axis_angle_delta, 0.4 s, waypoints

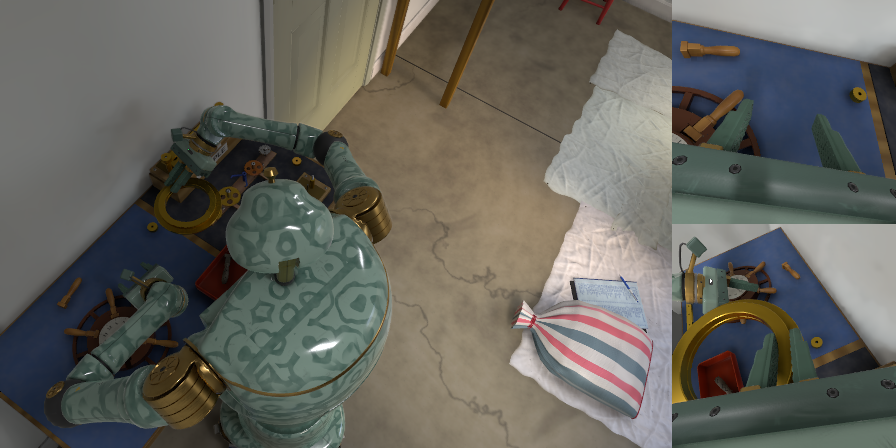R 507 -75 231, 5 80 -60, 100 -7 0, 15. L 446 138 82, 79 3 -61, 7 -100 4, 66. Base. Camera -204 248 1396, 25 -41 -88, -74 -67 10

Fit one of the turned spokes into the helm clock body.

right position: -0.1 0.0 -0.1; rotation: 0.47 0.87 0.14 0.1; gripper: 0.0
left position: 4.7 4.9 -0.4; rotation: -0.09 0.14 0.99 26.6
base: 0.0 0.0 0.0
